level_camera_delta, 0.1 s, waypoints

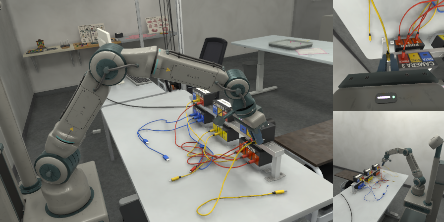R 256 445 734, 37 92 14, -34 0 94, 9. Base. Camera 609, -4 40 92, 100 9 0

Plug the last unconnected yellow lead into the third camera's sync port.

R470501570500501500491 B500500500
